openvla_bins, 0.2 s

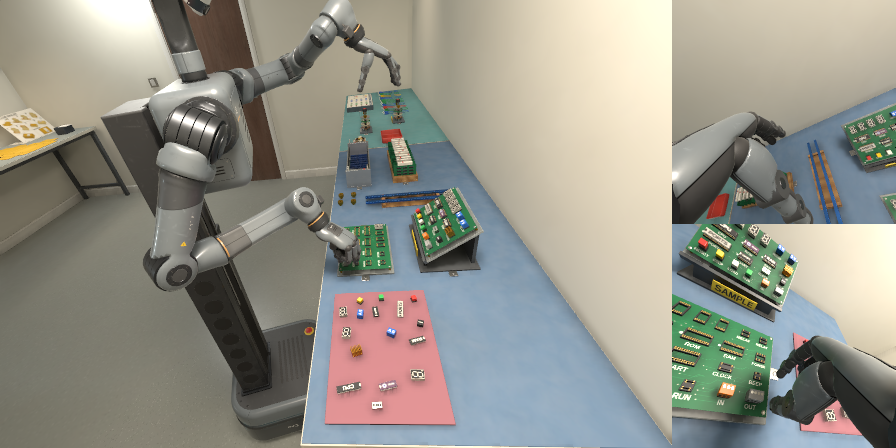R 31 106 906, 12 82 56, 91 14 -40, 14, tips 17 27 124, 26 72 127, 6 44 75, -13 40 67. L 132 -430 942, 12 82 55, -97 22 -11, 96, tips 17 13 122, 29 -106 123, 6 -107 125, -18 -107 121. Base. Camera 1509, -12 -82 -56

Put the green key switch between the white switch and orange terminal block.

153 143 96 128 126 126 30 128 128 128 128 124 127 128 128 128 128 128 128 128 128 128 128 128 128 255 128 128 128 128 128 128 128 128 128 128 128 128 128 128 128
